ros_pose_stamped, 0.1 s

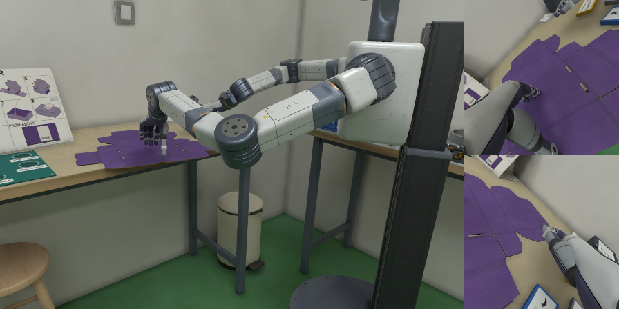R 640 -94 856, 23 4 -97, 97 -13 23, 29, tips 56 104 74, 27 143 97, 5 153 102, -17 145 97, -40 123 85. L 679 173 852, 4 -4 -100, -73 68 -6, 96, tips 15 12 123, 21 -106 124, 4 -106 125, -13 -107 122, -28 -104 102. Camera 89 1115 1186, 32 -90 -31, -94 -34 3
right_pose: {position: {x: 0.6395, y: -0.0945, z: 0.8558}, orientation: {x: 0.744, y: 0.658, z: 0.103, w: 0.063}}
right_gripper: {position: 0.0294}
right_thumb: {thumb_x: 0.0555, thumb_y: 0.1039, thumb_z: 0.0743}
right_index: {index_x: 0.0270, index_y: 0.1435, index_z: 0.0971}
right_middle: {middle_x: 0.0048, middle_y: 0.1532, middle_z: 0.1023}
right_ring: {ring_x: -0.0174, ring_y: 0.1449, ring_z: 0.0969}
right_little: {little_x: -0.0398, little_y: 0.1226, little_z: 0.0852}
left_pose: {position: {x: 0.6789, y: 0.1725, z: 0.8518}, orientation: {x: -0.399, y: 0.917, z: -0.027, w: 0.009}}
left_gripper: {position: 0.0960}
left_thumb: {thumb_x: 0.0150, thumb_y: 0.0120, thumb_z: 0.1231}
left_index: {index_x: 0.0211, index_y: -0.1057, index_z: 0.1242}
left_middle: {middle_x: 0.0040, middle_y: -0.1062, middle_z: 0.1253}
left_ring: {ring_x: -0.0126, ring_y: -0.1069, ring_z: 0.1215}
left_little: {little_x: -0.0282, little_y: -0.1044, little_z: 0.1022}

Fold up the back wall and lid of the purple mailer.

right_pose: {position: {x: 0.6501, y: -0.1168, z: 0.8531}, orientation: {x: 0.693, y: 0.706, z: 0.128, w: 0.072}}
right_gripper: {position: 0.0300}
right_thumb: {thumb_x: 0.0556, thumb_y: 0.1039, thumb_z: 0.0743}
right_index: {index_x: 0.0262, index_y: 0.1433, index_z: 0.0975}
right_middle: {middle_x: 0.0048, middle_y: 0.1533, middle_z: 0.1022}
right_little: {little_x: -0.0400, little_y: 0.1222, little_z: 0.0849}
left_pose: {position: {x: 0.6783, y: 0.1720, z: 0.8428}, orientation: {x: -0.398, y: 0.916, z: -0.036, w: 0.018}}
